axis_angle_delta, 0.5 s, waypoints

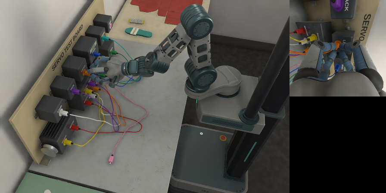R 658 176 1052, 94 -1 -34, 23 -71 66, 20, tips 0 -20 157, 20 0 157, 0 19 157, -19 0 157. Base. Camera 223 992 1932, 15 -63 -76, -97 -24 1

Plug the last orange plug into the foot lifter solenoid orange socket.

position: 0.3 0.1 -0.4; gripper: 0.0; thumb: 0.0 2.1 -1.1; index: -3.0 0.0 -1.7; middle: 0.0 -3.0 -1.8; ring: 3.0 0.0 -1.7
base: 0.0 0.0 0.0
